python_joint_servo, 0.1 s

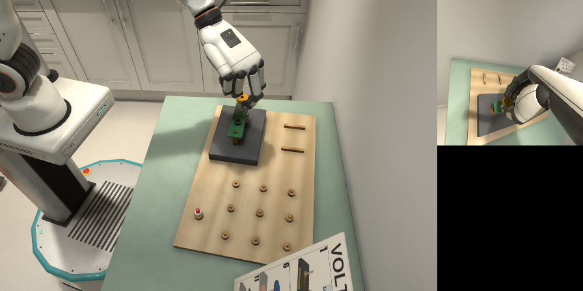R joints -22 12 105 -56 52 62, 657 139 139, 2 -1 -100, 88 -47 2, 24, tips 21 43 176, 34 88 178, 9 89 177, -15 60 80, -32 60 73. Torso joints 501. Camera 829 -446 670, -25 59 -77, 94 33 -5
arm.servo_j([-0.379, 0.217, 1.825, -0.978, 0.901, 1.087])
arm.gripper.move(0.024)
arm.move_thumb(0.021, 0.043, 0.176)
arm.move_index(0.034, 0.088, 0.178)
arm.move_middle(0.009, 0.089, 0.177)
arm.move_ring(-0.015, 0.060, 0.080)
arm.move_little(-0.032, 0.060, 0.073)
torso.move(0.501)

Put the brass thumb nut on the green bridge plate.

arm.servo_j([-0.382, 0.214, 1.828, -0.968, 0.905, 1.082])
arm.gripper.move(0.009)
arm.move_thumb(0.022, 0.049, 0.175)
arm.move_index(0.033, 0.086, 0.177)
arm.move_middle(0.009, 0.086, 0.176)
arm.move_ring(-0.015, 0.060, 0.079)
arm.move_little(-0.031, 0.060, 0.073)
